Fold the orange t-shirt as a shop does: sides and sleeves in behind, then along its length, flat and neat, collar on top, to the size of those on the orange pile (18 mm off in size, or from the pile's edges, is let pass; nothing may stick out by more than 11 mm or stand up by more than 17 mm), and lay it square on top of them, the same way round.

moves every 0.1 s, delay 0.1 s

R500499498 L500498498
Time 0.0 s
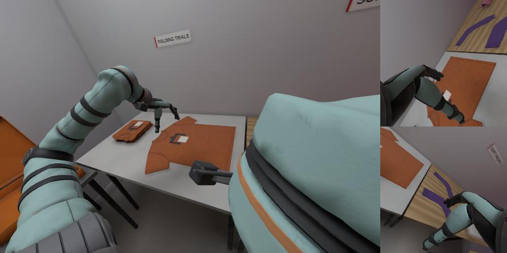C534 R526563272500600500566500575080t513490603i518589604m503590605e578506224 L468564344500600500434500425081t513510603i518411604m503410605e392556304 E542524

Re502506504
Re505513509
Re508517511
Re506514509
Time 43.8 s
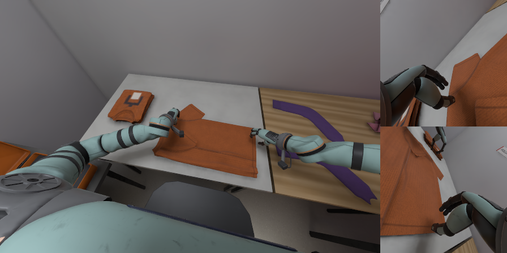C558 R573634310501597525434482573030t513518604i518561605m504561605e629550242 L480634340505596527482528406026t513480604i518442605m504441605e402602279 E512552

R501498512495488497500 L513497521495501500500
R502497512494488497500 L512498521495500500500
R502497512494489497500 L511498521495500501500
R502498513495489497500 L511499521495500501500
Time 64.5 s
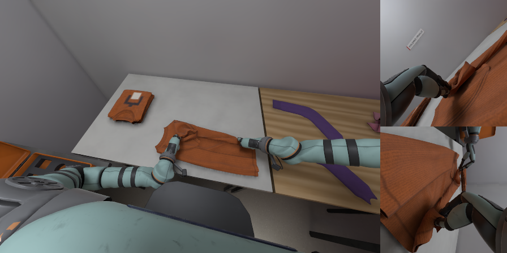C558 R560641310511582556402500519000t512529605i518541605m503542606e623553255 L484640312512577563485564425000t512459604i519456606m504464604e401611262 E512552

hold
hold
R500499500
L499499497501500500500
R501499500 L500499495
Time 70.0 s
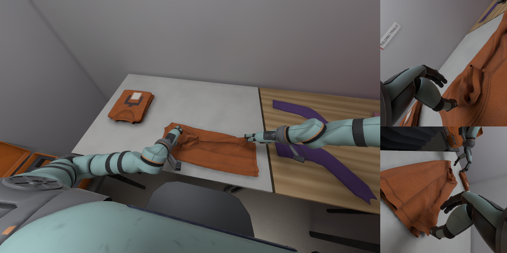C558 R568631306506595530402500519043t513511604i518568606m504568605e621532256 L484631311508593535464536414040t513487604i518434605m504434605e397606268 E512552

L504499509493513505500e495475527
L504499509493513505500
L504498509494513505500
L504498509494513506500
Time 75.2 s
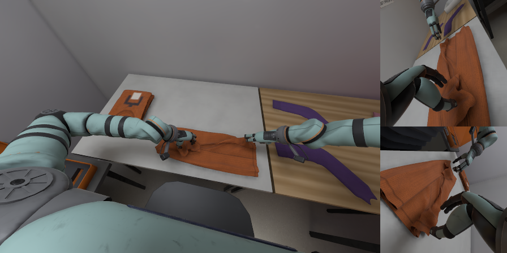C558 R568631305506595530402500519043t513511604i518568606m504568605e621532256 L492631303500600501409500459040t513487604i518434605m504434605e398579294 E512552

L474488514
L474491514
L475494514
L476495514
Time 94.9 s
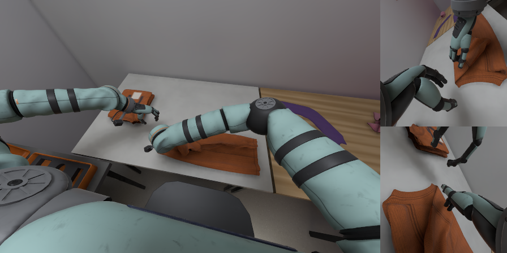C558 R479637311516599496494505600000t554580567i520568588m504571593e545565289 L451624329500600500409500459040t513487604i518434605m504434605e379549279 E512552

R499511499e499517494
R500511499e499516495
R500511499e500516495
R500510499e500515495
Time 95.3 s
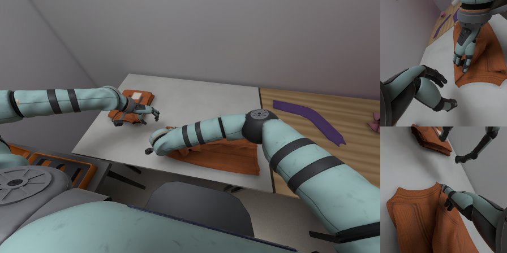C558 R478643311515599497494505600000t554580567i520568588m504571593e544572287 L451624330500600500409500459040t513487604i518434605m504434605e378549279 E512552

R500507499e500513495
R501505498e500511495
R501502499e500507497
R501500499
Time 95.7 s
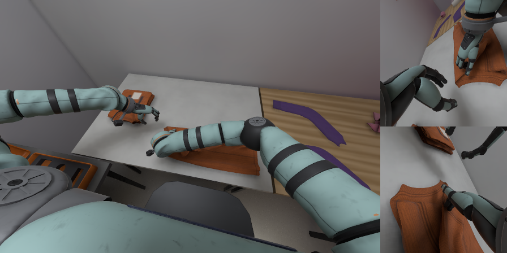C558 R478647311515599497493504600000t554580567i520568588m504571593e544578285 L451624330500600500409500459040t513487604i518434605m504434605e378549279 E512552

hold
hold
R501498501
R501498502e500506497
R501499503e501509496
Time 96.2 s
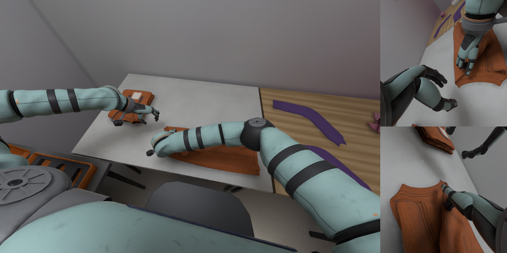C558 R478647311515599497493504600000t554580567i520568588m504571593e544579284 L451624330500600500409500459040t513487604i518434605m504434605e378549279 E512552

R501499504e500507497
R500499504e499504498
R500499505
R501498505
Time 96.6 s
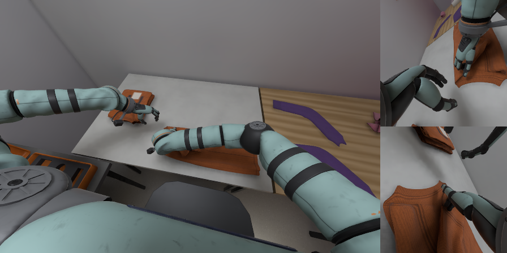C558 R478647313515599497493505600000t554580567i520568588m504571593e545582283 L451624330500600500409500459040t513487604i518434605m504434605e378549279 E512552

R501498504
R501499505
R501499505
R501498503
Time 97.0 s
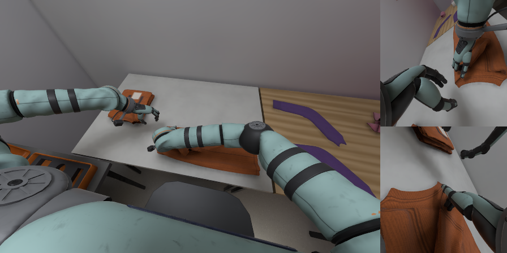C558 R478647316515599497494504600000t554580567i520568588m504571593e544581283 L451624330500600500409500459040t513487604i518434605m504434605e378549279 E512552

R501498501
hold
hold
R500499499
R500500499
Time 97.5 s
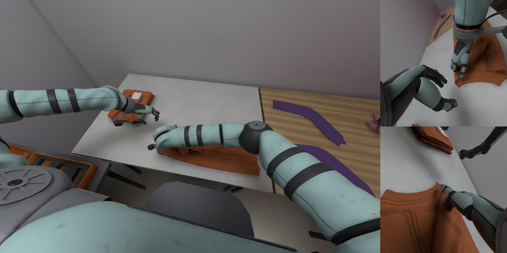C558 R478647317515599497493504600000t554580567i520568588m504571593e544581283 L451624330500600500409500459040t513487604i518434605m504434605e378549279 E512552

R501501498
R501501498
hold
R500499499
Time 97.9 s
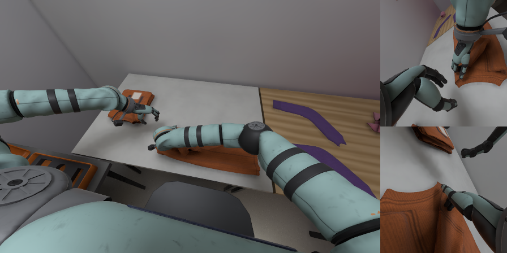C558 R478648317515599497493504600000t554580567i520568588m504571593e544582283 L451624330500600500409500459040t513487604i518434605m504434605e378549279 E512552

R500499501
R501499502
R501498502
R501498504
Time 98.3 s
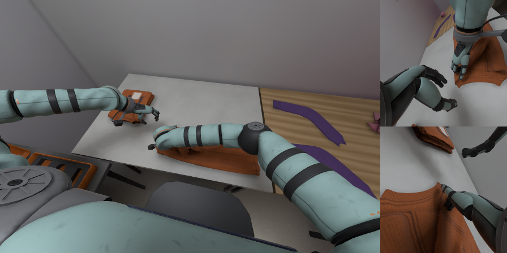C558 R478648318515599497493504600000t554580567i520568588m504571593e544582283 L451624330500600500409500459040t513487604i518434605m504434605e378549279 E512552

R501498505
R501498505
R501498505
R501499505
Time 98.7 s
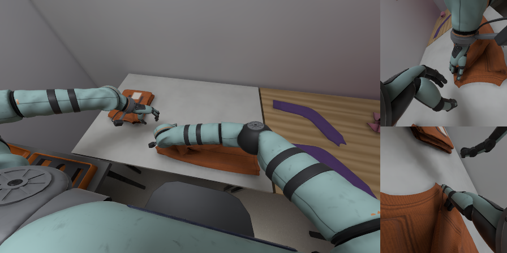C558 R478648320515599497493504600000t554580567i520568588m504571593e543581283 L451624330500600500409500459040t513487604i518434605m504434605e378549279 E512552

R500499504
R500498503
R501498501
hold
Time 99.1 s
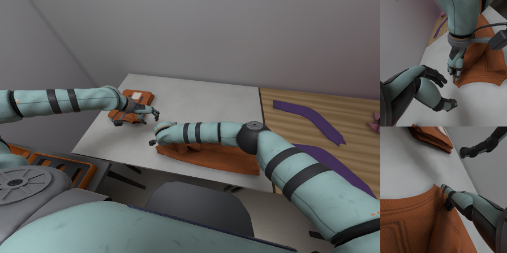C558 R478648323515599497493504600000t554580567i520568588m504571593e542581283 L451624330500600500409500459040t513487604i518434605m504434605e378549279 E512552

hold
R501496498
R501494498
R501493498
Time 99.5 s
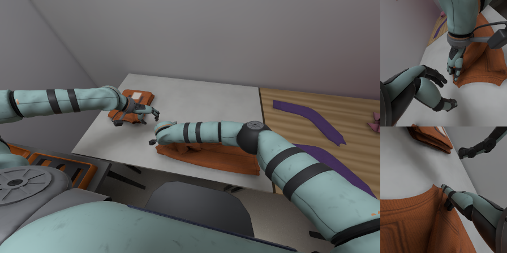C558 R478648323515599497493504600000t554580567i520568588m504571593e543581283 L451624330500600500409500459040t513487604i518434605m504434605e378549279 E512552

R501493497
R501495496
R501497494
R502498492
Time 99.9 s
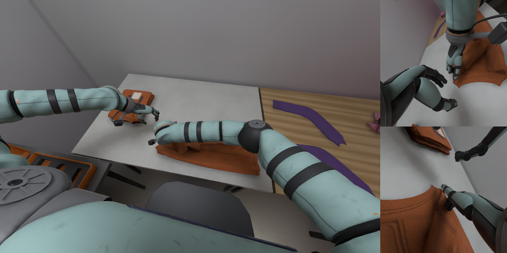C558 R478646322515599497493504600000t554580567i520568588m504571593e544580284 L451624330500600500409500459040t513487604i518434605m504434605e378549279 E512552

R502498491
R501499491
R501499493
R501501495
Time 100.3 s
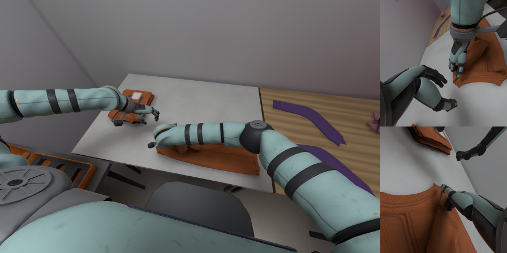C558 R478646318515599497493504600000t554580567i520568588m504571593e545581283 L451624330500600500409500459040t513487604i518434605m504434605e378549279 E512552

R501504495
R500504496
R500502498
R501501500
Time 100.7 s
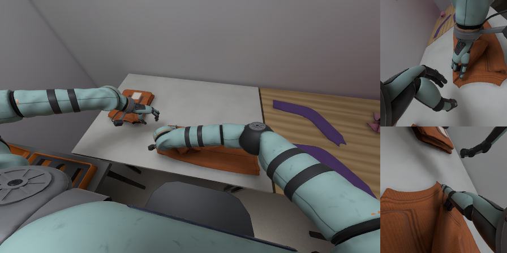C558 R478648317515599497493504600000t554580567i520568588m504571593e545582283 L451624330500600500409500459040t513487604i518434605m504434605e378549279 E512552

R501500502
R501498503
R501498504
R501498505e497496501
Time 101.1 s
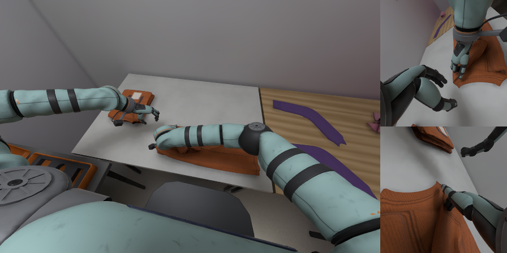C558 R478648318515599497493504600000t554580567i520568588m504571593e544582283 L451624330500600500409500459040t513487604i518434605m504434605e378549279 E512552

R501498505e496495502
R501498505
R501499505
R501499505
